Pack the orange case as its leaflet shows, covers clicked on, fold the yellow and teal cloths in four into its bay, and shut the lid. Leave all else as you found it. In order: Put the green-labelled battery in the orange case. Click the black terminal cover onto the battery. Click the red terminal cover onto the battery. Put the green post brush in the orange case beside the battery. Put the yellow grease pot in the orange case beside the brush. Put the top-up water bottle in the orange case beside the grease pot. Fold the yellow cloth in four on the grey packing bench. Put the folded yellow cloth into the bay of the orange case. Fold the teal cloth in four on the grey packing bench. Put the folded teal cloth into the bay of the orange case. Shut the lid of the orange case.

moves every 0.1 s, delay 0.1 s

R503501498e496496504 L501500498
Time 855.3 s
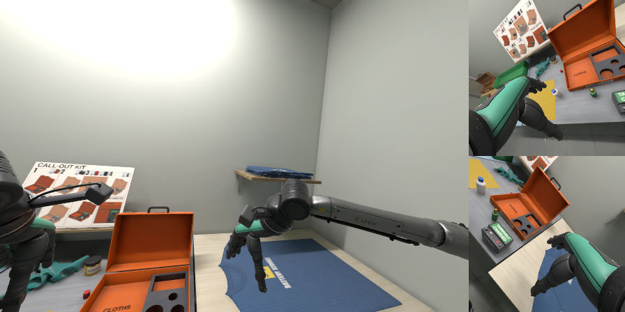C500 R513567344500600499441501581096t515488623i521606624m504606625r487607622l472604602e609529293 L420561316500600500560500420096t515512623i521394624m504394625r487393622l472396602e397545226 E464493

L501500499 E509510
E532535
E564570
E593602
E609620
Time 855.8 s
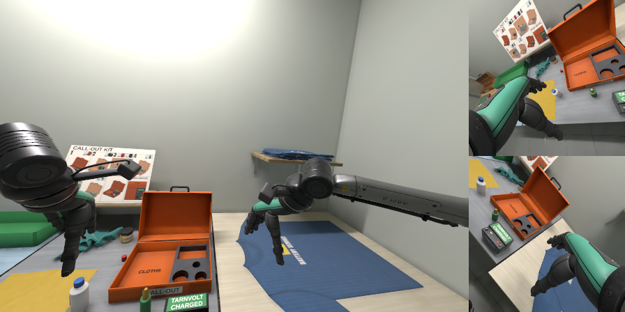C507 R523564342500600499449501586096t515488623i521606624m504606625r487607622l472604602e614525282 L428559323500600500552500414096t515512623i521394624m504394625r487393622l472396602e397542235 E469499

E607618
E587596
E555561
hold
hold
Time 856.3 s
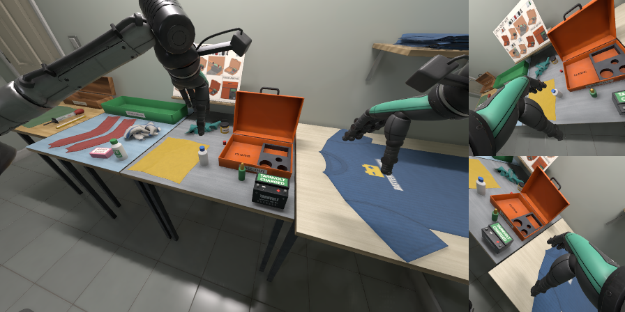C540 R574552319500600499496501600096t515488623i521606624m504606625r487607622l472604602e625513223 L482547348500600500504500400096t515512623i521394624m504394625r487393622l472396602e412530286 E498531

hold
hold
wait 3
R499501496500500502500
R494501496500501506500
R487502496500502512500e501503507
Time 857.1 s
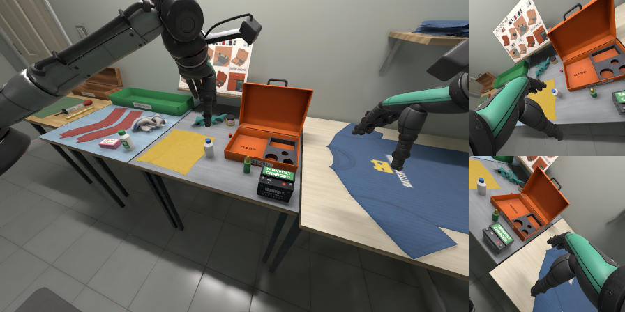C541 R575552318498600499498501600096t515488623i521606624m504606625r487607622l472604602e625513221 L484546348500600500502500400096t515512623i521394624m504394625r487393622l472396602e413530288 E499532

R479502496499504518500e501503507
R472500495497505525500e502505507
R465497495495507531500e503509509
R460490495494509537500e504512508
R457484495491512543500e504515510
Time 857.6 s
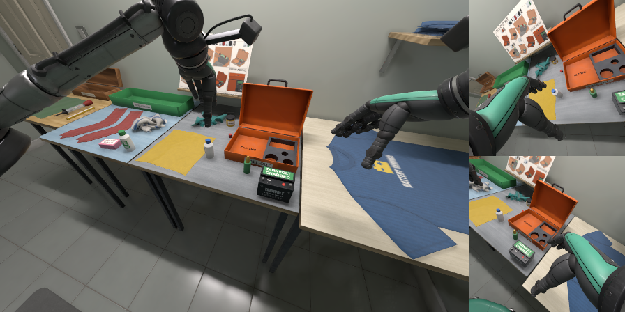C541 R560550317459591496506507600096t515488623i521606624m504606625r487607622l472604602e626514221 L484546348500600500502500400096t515512623i521394624m504394625r487393622l472396602e413530288 E499532

R457475497488514549500e505517510 L500500498
R460467499484515554500e505519511
R466460503479517558500e505521513
R476455508474518561500
R489452515470519564500
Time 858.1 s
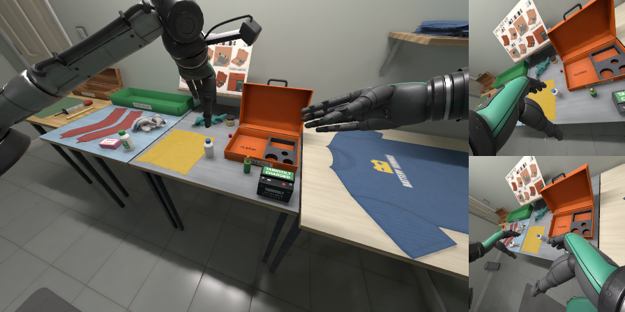C541 R539535318406533499512538592096t515488623i521606624m504606625r487607622l472604602e627520222 L484546348500600500502500400096t515512623i521394624m504394625r487393622l472396602e413530288 E499532

R503455521465520567500
R517465527460520569500
R529479532456519569500
R537497535453519569500
R540518535451519569500
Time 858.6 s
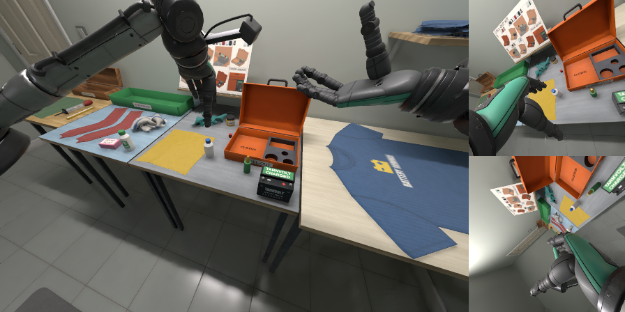C541 R544510336442436551457577548096t515488623i521606624m504606625r487607622l472604602e629528226 L484546348500600500502500400096t515512623i521394624m504394625r487393622l472396602e413530288 E499532

R538538531450520568500
R533554525451521566500
R527565517451522562500
R522567509452523557500
R519561501455525552500e495517525
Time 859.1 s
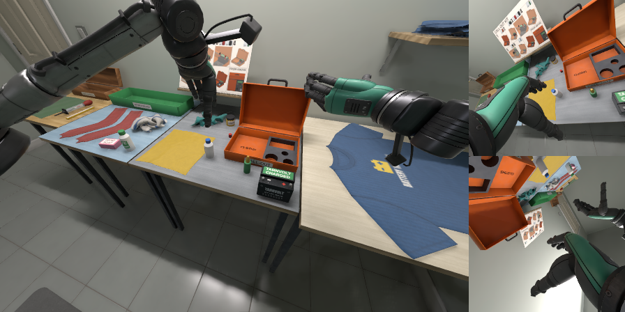C541 R563535352527492596406520528096t515488623i521606624m504606625r487607622l472604602e629536233 L484546348500600500502500400096t515512623i521394624m504394625r487393622l472396602e413530288 E499532

R516548496459527546500e494515527
R514531494464527541500
R512518492467526537500
R509507490470523533500
R504499488473520529500
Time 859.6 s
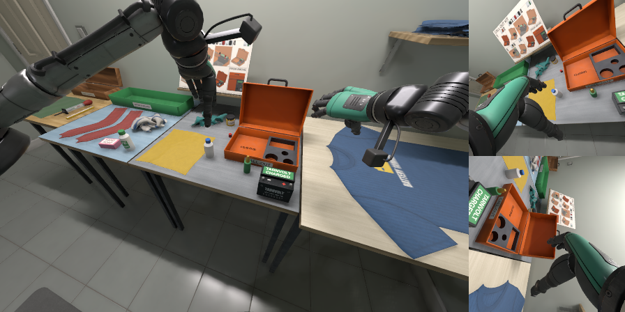C541 R571556350539568561424486564096t515488623i521606624m504606625r487607622l472604602e627541241 L484546348500600500502500400096t515512623i521394624m504394625r487393622l472396602e413530288 E499532

R499495486476517525500
R496492484478513522500
R495490484480510519500
R494490484483507515500
R494491486486505512500
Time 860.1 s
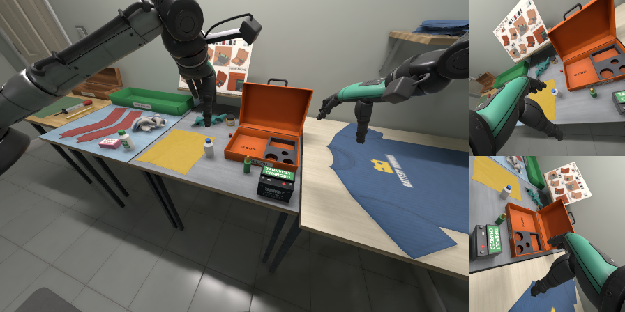C541 R569554341511598514452493588096t515488623i521606624m504606625r487607622l472604602e624542249 L484546348500600500502500400096t515512623i521394624m504394625r487393622l472396602e413530288 E499532

R495493488490503509500e492507516
R497495491493502506500e494507512
R499498495496501503500
R500499498
hold
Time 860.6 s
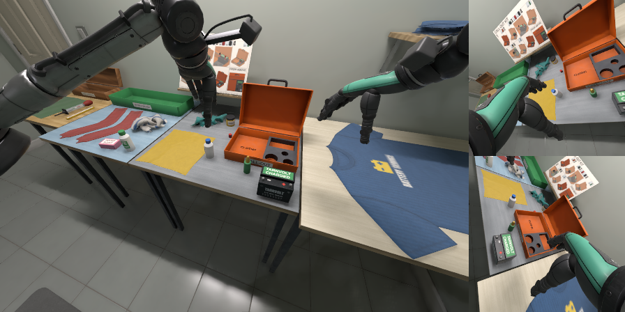C541 R567551336500600500456500590096t515488623i521606624m504606625r487607622l472604602e623543253 L484546348500600500502500400096t515512623i521394624m504394625r487393622l472396602e413530288 E499532

hold
R500500498
hold
R500500497
hold
R500500497
hold
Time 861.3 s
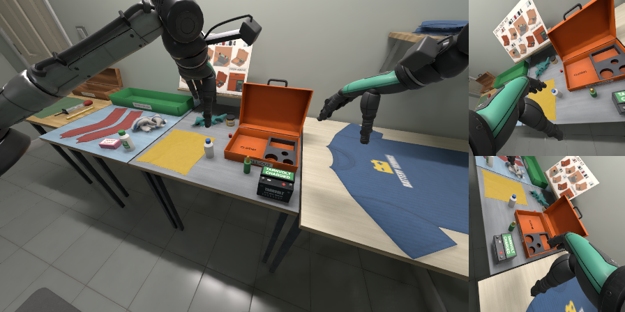C541 R567551336500600500456500590096t515488623i521606624m504606625r487607622l472604602e623543253 L484546348500600500502500400096t515512623i521394624m504394625r487393622l472396602e413530288 E499532

hold
R501501498
R500502498500501500500t500501501i500499501m500498500r500498500l500499501
R488515499501508500500t500505501i500495501m500495500r500495500l500497502
R472532500503517501500t500504501i500495501m500495500
R461544501503523501500t500506501m500499500r500497500l500497502
R459545501503525500500t500502500m500498500
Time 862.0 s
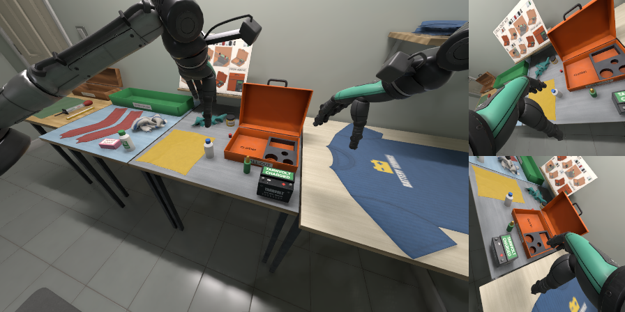C541 R562557336500600501467499594095t515492624i521601625m504602625r488602622l472602604e622545253 L484546348500600500502500400096t515512623i521394624m504394625r487393622l472396602e413530288 E499532

R459545501503525500500t500501500r500499500
R459545501504525500500
R461546501504525501500
R463545501504524501500
R474543501503517500500
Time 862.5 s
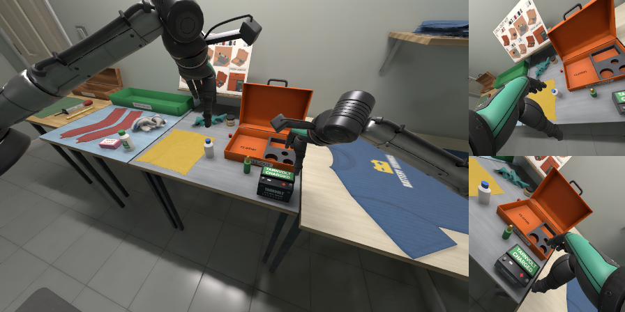C541 R542580337501600506509494599092t515494624i521600625m504600625r488601622l472600605e611557267 L484546348500600500502500400096t515512623i521394624m504394625r487393622l472396602e413530288 E499532

R487537500e484516508
R498525500e496507500
hold
hold
hold
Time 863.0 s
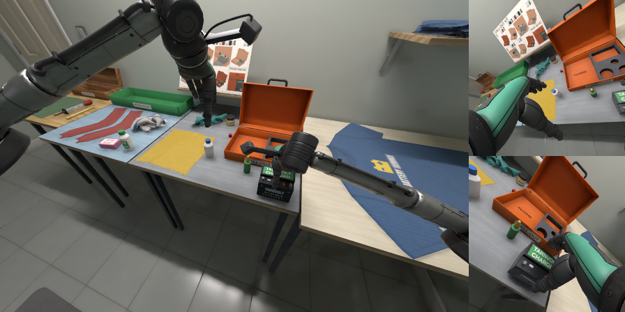C541 R535595338502600509524491597092t515494624i521600625m504600625r488601622l472600605e604565271 L484546348500600500502500400096t515512623i521394624m504394625r487393622l472396602e413530288 E499532

hold
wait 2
R500500499
hold
R500501500
hold
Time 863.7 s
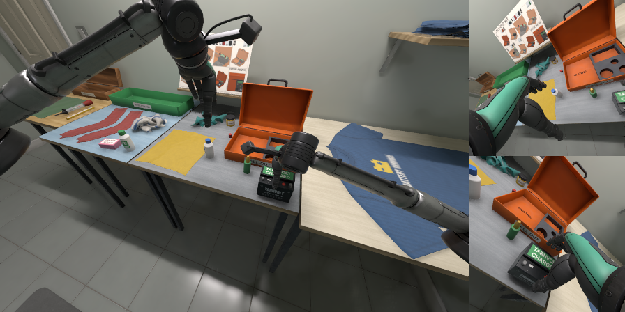C541 R535595338502600509524491597092t515494624i521600625m504600625r488601622l472600605e604565271 L484546348500600500502500400096t515512623i521394624m504394625r487393622l472396602e413530288 E499532

R500500499500501500500
hold
R500504499t500504500i500496500m500496500r500496500l500498501
R501514499500502500500t500508501i500497501m500498500l500497501
R502523499500504500500t500502500i500499500r500499500l500501500
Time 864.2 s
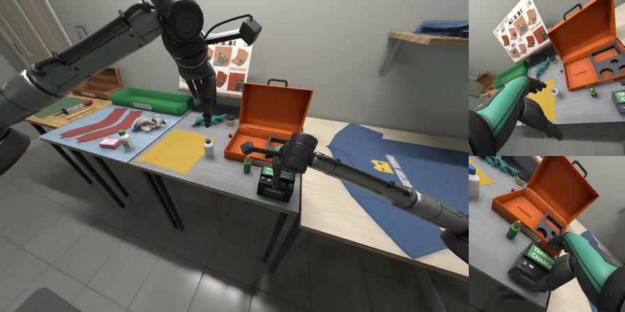C541 R535596338502600509525491596087t515496624i521598626m504598625r488599622l472599605e604565271 L484546348500600500502500400096t515512623i521394624m504394625r487393622l472396602e413530288 E499532

R502527499500505500500t499500500i500499500m500498500r500499500l500499500
R501523499500505501500l501498501
R501514498l501498501
R501505498500501500500
hold
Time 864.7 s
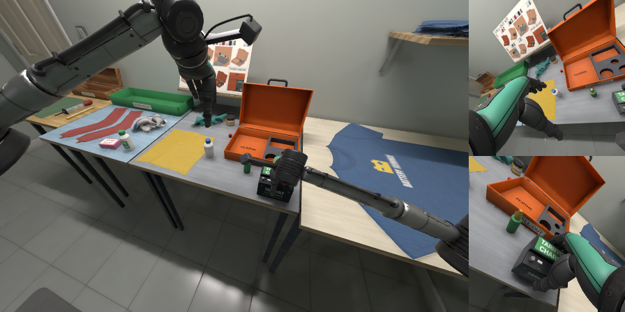C541 R535606338502600508532492595084t515497624i521596626m504596625r488597622l472597606e603569269 L484546348500600500502500400096t515512623i521394624m504394625r487393622l472396602e413530288 E499532

R500499499
Rt500502500i500499500m500498500r500498500l500502499
Rt500505500i500496500m500495500r500495500l500499501
Rm500495500r500495500l500499501
Rt500505500i500496500m500495500r500495500
Rt500505500i500496500m500495500r500495500l500496502
Rt500505500i500496500m500495500r500495500l500497501
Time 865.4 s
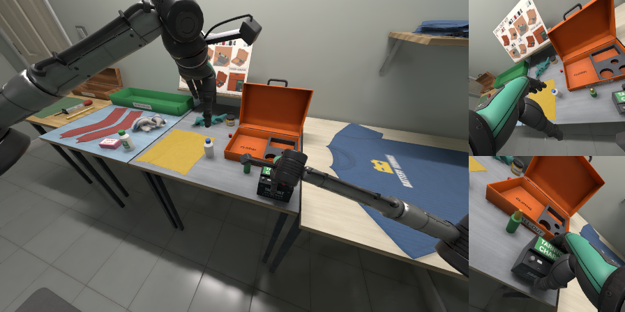C541 R535606338502600508531492595074t515502624i521592626m504591625r488592622l473596607e603569269 L484546348500600500502500400096t515512623i521394624m504394625r487393622l472396602e413530288 E499532

Rt500504500i500496500m500495500r500495500
Rt500499500i500496500m499500500r500495500l500502499
Rt500499500i500496500m500501500r499500500
Rt500503500i500499500m500499500r500499500l500496501
Rt501520499i500493500m500494499r500498500l500492503
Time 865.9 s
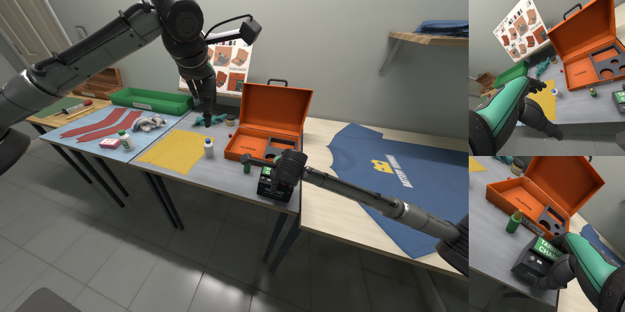C541 R535606338502600508531492595069t515504624i521587626m504588625r487588622l473595607e603569269 L484546348500600500502500400096t515512623i521394624m504394625r487393622l472396602e413530288 E499532

Rt502535496i500485499m500490499r501496500l500492503
Rt503541492i500480498m500489498r500494500l500495502
Rt502539492
Rt501540491i499479497m501487498r500494500l501496501
Ri499478498
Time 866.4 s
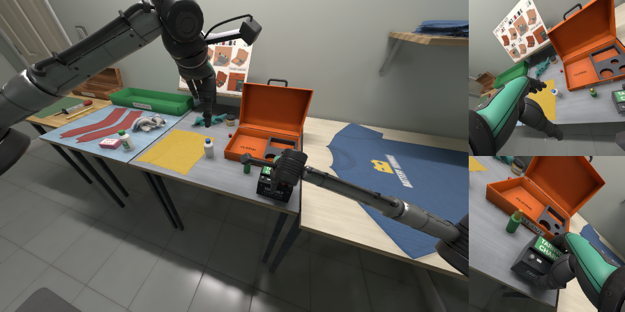C541 R535605338502600508531492595064t517508625i521587625m504587625r487587622l472591609e603569269 L484546348500600500502500400096t515512623i521394624m504394625r487393622l472396602e413530288 E499532

Rt499539492
hold
R500494498
R500477500
R503461507502500500500t497539491r501494500e498486511
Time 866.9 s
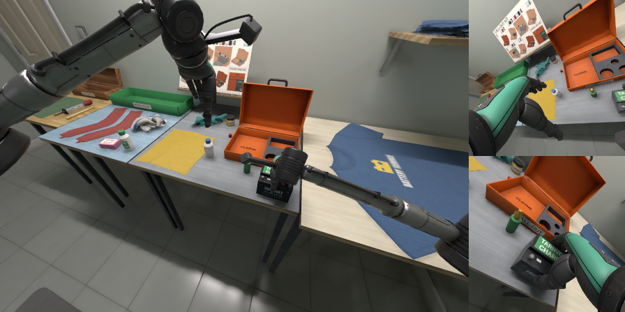C541 R536605338503600507531493595064t517508625i520587626m504586625r487586622l472590609e603569269 L484546348500600500502500400096t515512623i521394624m504394625r487393622l472396602e413530288 E499532

R506450519t501541491i500479498m500488498l500497501
R510449527503500500500
R511457532503499501500
R513468535
R515481538503499500500
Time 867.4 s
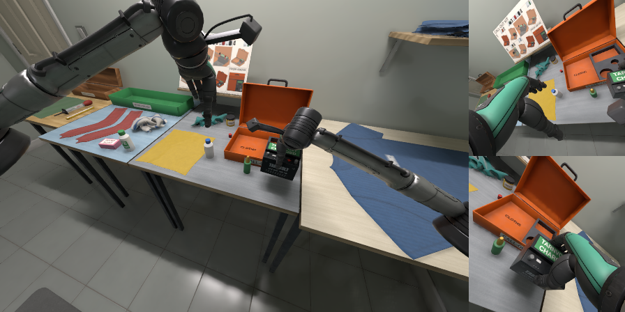C541 R540586351502600510531490595064t518507625i521586626m504586625r488585622l472588609e602562274 L484546348500600500502500400096t515512623i521394624m504394625r487393622l472396602e413530287 E499532

R516488541
R517491542503500500500e488494512
R516493543503500501500t499541491r500495499l501499500e486493514
R516494543e483493515
R516494543504499500500e481494516
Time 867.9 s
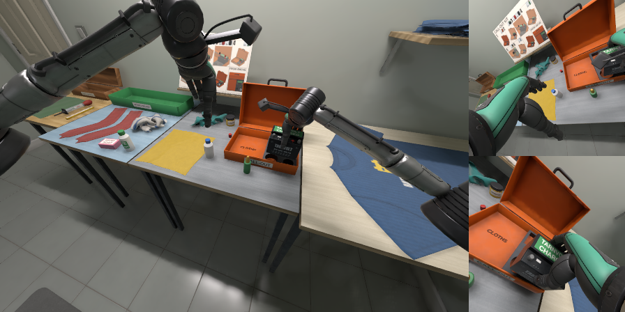C541 R548584373501599512530489595064t518507625i521586626m503586625r487585622l472588609e598559279 L484546348500600500502500400096t515512623i521394624m504394625r487393622l472396602e413530287 E499532

R516496542e478493516
R516499541504499500500e475493517
R515505540e471494518
R513511535503500500500e469496517
R509519524e473500513
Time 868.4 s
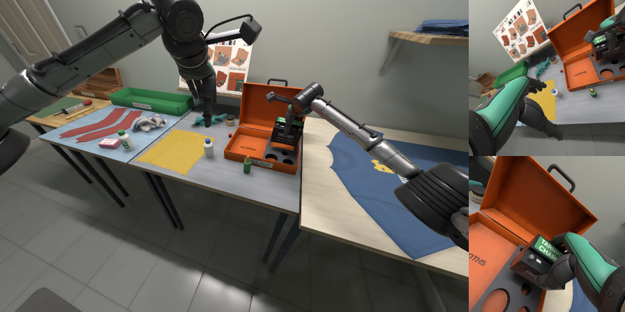C541 R555587393500599514529486595064t518507625i520586626m503586625r487585621l473588609e589556285 L484546348500600500502500400096t515512623i521394624m504394625r487393622l472396602e413530287 E499532

R504517512e480501508
R501508502e487500504
R499497497e490498504
Re492497504
hold
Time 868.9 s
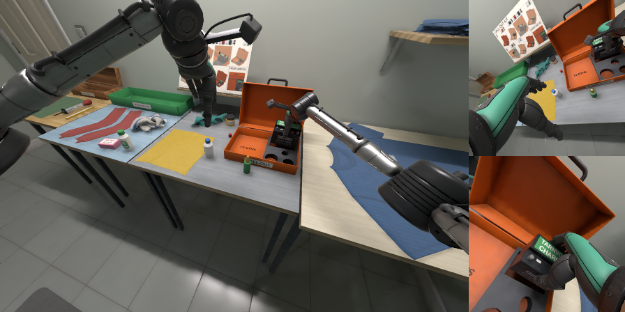C541 R558595401500599516529485594064t518507625i520586626m503586625r487585621l473588609e583557288 L484546348500600500502500400096t515512623i521394624m504394625r487393622l472396602e413530287 E499532

hold
R497493495501499500500
R494494492500497500500
R494497491
R497499493
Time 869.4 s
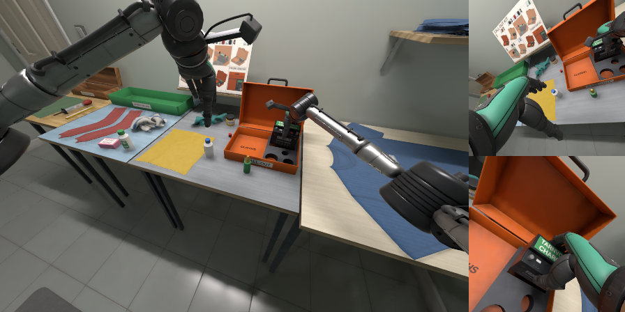C541 R557596400500599515527485595064t518507625i520586626m503586625r487585621l473588609e584558287 L484546348500600500502500400096t515512623i521394624m504394625r487393622l472396602e413530287 E499532

R500499494
R501497494
R500496496498500499500
R499497498495500498500
R497500499494499498500
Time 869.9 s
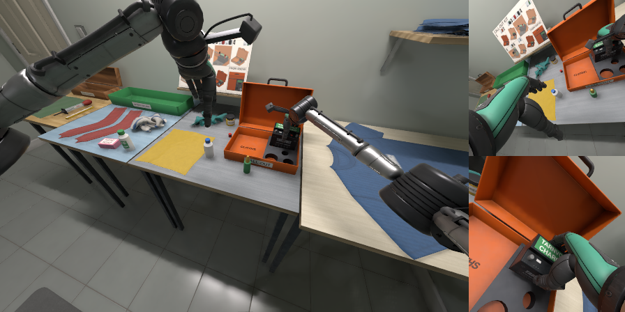C541 R557598399501599513527487596064t518507625i520586626m503586625r487585621l473588609e584558287 L484546348500600500502500400096t515512623i521394624m504394625r487393622l472396602e413530287 E499532

R497502499496499498500
R497505498498500499500
R498506496499500499500
R499503495
Rt500541491l500498501
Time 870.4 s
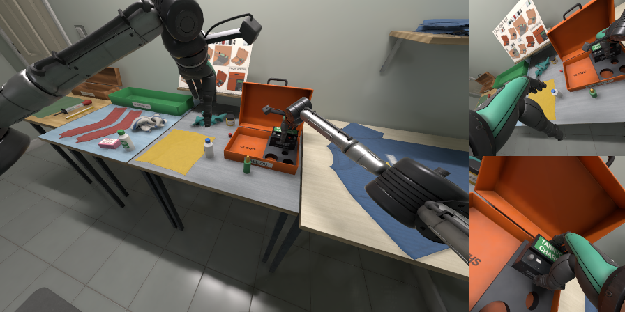C541 R556603400503600507526492596064t518507625i520586626m503586625r487585621l473588609e578557290 L484546348500600500502500400096t515512623i521394624m504394625r487393622l472396602e413530287 E499532

hold
R499493495
Rl500499500
R499498496t499525497i500487499m501493499r500497500
R499497496t500504500i500498500m500499500r500499500l500499500
Rt500499500i500501500m500501500r500501500l500501500
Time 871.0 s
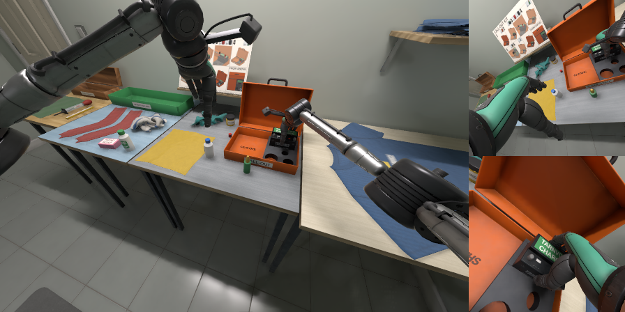C541 R556604400503600507526492596064t518507625i520586626m503586625r487585621l472589609e578558289 L484546348500600500502500400096t515512623i521394624m504394625r487393622l472396602e413530287 E499532

Rt500499500i500502500m500502500r500502500l500502499
Rt500499500i500502500m500502500r500503500l500502499
Rt500498500i500502500m500502500r500503500l500503499
Rt499493500i500507500m500507500r500507500l499509497
Rt498489499i500514499m500512499r500511500l499515493
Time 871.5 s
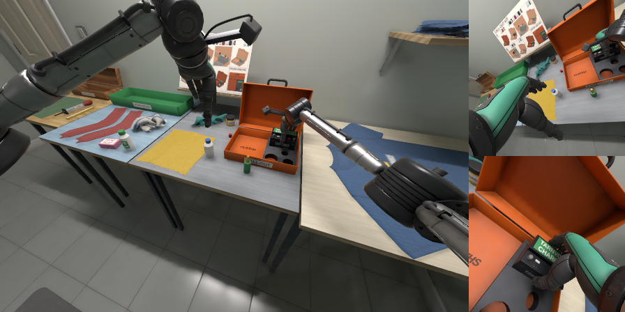C541 R556603401503600508526492596070t518504625i520590626m503589625r487588622l473589609e578558290 L484546348500600500502500400096t515512623i521394624m504394625r487393622l472396602e413530288 E499532

Rt498492500i500510500m500509500l499512495
Rt498496500i501503500m501504500l499505497
Rt498500500i501497500l499500500
Ri500497500l500498501
R500492496l501496502
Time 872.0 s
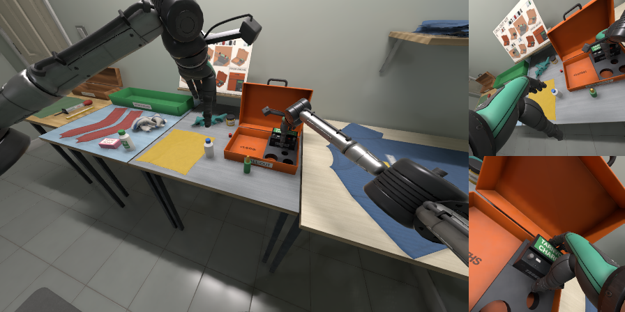C541 R556603401503600508526492596090t516494625i521599626m504599625r487599622l472601604e578558290 L484546348500600500502500400096t515512623i521394624m504394625r487393622l472396602e413530288 E499532

R500476495l500499501
R500462489
R501461477e517490496
R501466466e526494490
R501469460
